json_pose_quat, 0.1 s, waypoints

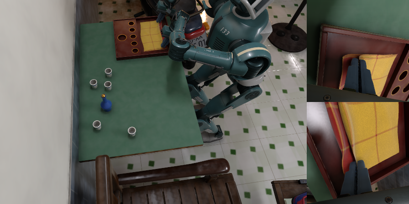R 345 -377 28, 43 -1 -90, 90 -1 43, 2. L 350 -163 29, 44 1 -90, 90 1 44, 2. Base. Camera 560 827 1067, -8 -51 -86, -99 14 1
{"right": {"position": [0.345, -0.377, 0.028], "rotation": [0.158, 0.692, 0.687, 0.155], "gripper": 0.002}, "left": {"position": [0.350, -0.163, 0.029], "rotation": [0.158, 0.685, 0.692, 0.163], "gripper": 0.002}, "base": [0.000, 0.000, 0.000]}

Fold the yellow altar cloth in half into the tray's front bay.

{"right": {"rotation": [0.157, 0.692, 0.687, 0.154], "gripper": 0.016}, "left": {"gripper": 0.016}}
